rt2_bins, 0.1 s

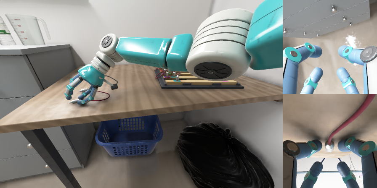R 522 124 25, -13 70 -70, -78 37 51, 34, tips 0 -24 123, 24 0 123, 0 24 123, -24 0 123. L 461 458 213, 51 24 -83, 37 -93 -4, 35, tips 0 25 123, 24 0 123, 0 -24 123, -23 0 123. Base. Head -14 29. Camera 166 -23 204, 85 -22 -48, -25 -97 0

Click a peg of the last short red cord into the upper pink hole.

0 128 129 127 128 128 128 186 128 128 128 128 128 128 128 128 128 128 128 128 128 128 128 128 128 128 184 128 128 128 128 128 128 128 128 128 128 128 128 128 128 128 128 128
